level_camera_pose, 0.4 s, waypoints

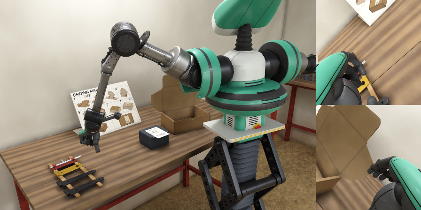R 359 513 1658, -38 90 19, -81 -43 39, 86, tips 15 -4 124, 21 98 125, 4 97 125, -13 98 122, -28 99 105. L -293 596 1084, 0 100 -1, 52 -1 -86, 27, tips 16 -18 107, 16 -76 107, 6 -43 74, -10 -40 66, -21 -39 60. Base. Camera 1559, -1 34 94, 100 3 0
R590628665462590519419457539086t500500500i500500500m500500500r500500500l500500500 L427649521500600499552499414027t500500500i500500500m500500500r500500500l500500500 B500500500

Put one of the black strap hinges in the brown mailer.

R590628664462590519419457539086t500501500l500499500 L416652484500600499565499424027
